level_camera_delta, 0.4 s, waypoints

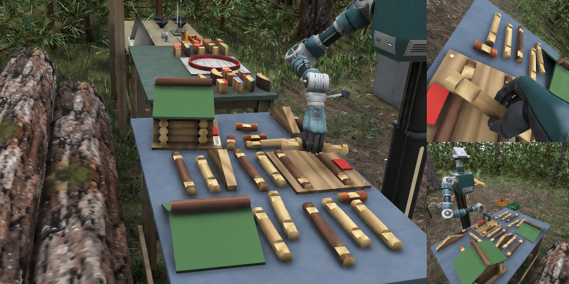R 390 692 1553, 1 98 18, -6 18 -98, 28, tips 14 25 124, 20 68 125, 4 68 125, -13 67 122, -28 64 110. Base. Camera 789, 2 41 91, 100 -4 0

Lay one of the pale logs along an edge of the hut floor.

R522526423499471500485t499521493i501491498m500493498r501496499l500500500 B500500500
